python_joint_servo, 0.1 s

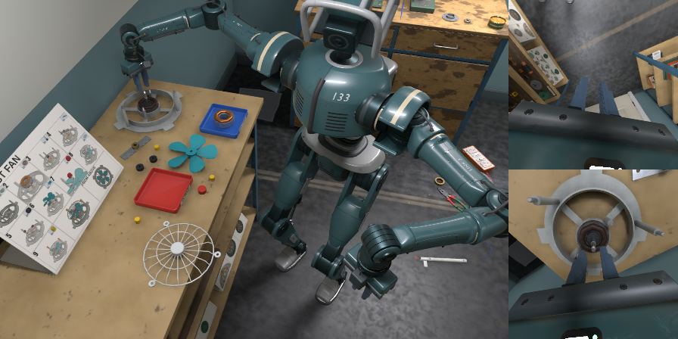R joints 63 103 -71 75 -82 84 -123, 266 -691 123, 1 0 -100, 100 10 1, 24. L joints 86 71 -80 105 -90 96 -158, 429 366 149, 0 0 -100, 20 98 0, 20. Torso joints 414. Base. Camera 903 475 1065, -48 -45 -75, -67 74 -2
right.servo_j([1.093, 1.793, -1.232, 1.301, -1.436, 1.470, -2.152])
right.gripper.move(0.024)
left.servo_j([1.498, 1.235, -1.392, 1.827, -1.563, 1.684, -2.753])
left.gripper.move(0.020)
torso.move(0.414)
base.move(0.000, 0.000, 0.000)

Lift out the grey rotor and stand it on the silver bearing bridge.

right.servo_j([1.091, 1.792, -1.237, 1.301, -1.435, 1.463, -2.150])
